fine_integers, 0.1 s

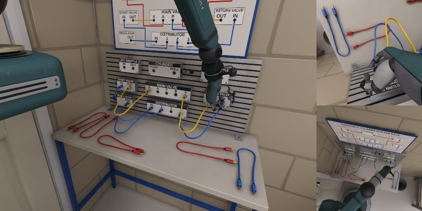R 649 -343 206, 61 -62 -50, -20 50 -85, 13, tips 18 27 106, 17 67 107, 6 44 75. Camera -59 -391 466, 81 43 -39, 47 -88 2
64894,-34305,20578,-6658,22800,-12053,1289,1770,2729,10643,1730,6674,10741,631,4361,7480

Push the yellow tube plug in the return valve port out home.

64938,-33471,22176,-6329,22792,-12080,1301,1768,2720,10644,1718,6668,10740,626,4360,7476
